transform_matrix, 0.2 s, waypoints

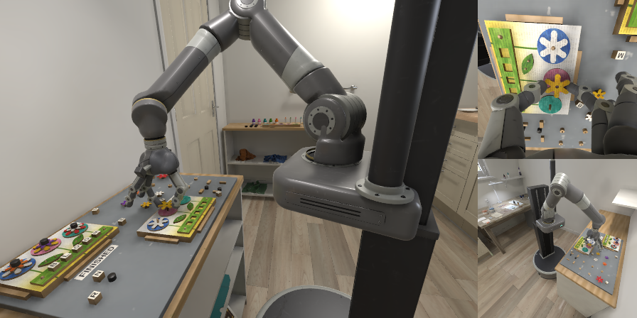R 489 216 68, 0 -1 -100, 94 33 0, 37, tips 0 -32 176, 30 110 168, 0 28 177, -30 111 167. Base. Camera -38 593 401, 52 -79 -32, -84 -54 -5
matrix: -0.333 0.943 0.001 0.489 0.943 0.333 -0.005 0.216 -0.005 -0.001 -1.000 0.068; gripper: 0.037; thumb: 0.000 -0.032 0.176; index: 0.030 0.110 0.168; middle: 0.000 0.028 0.177; ring: -0.030 0.111 0.167
base: 0.000 0.000 0.000

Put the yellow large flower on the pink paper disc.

matrix: -0.333 0.943 0.001 0.489 0.943 0.333 -0.005 0.217 -0.005 -0.001 -1.000 0.065; gripper: 0.022; thumb: 0.000 -0.029 0.175; middle: 0.000 0.025 0.177
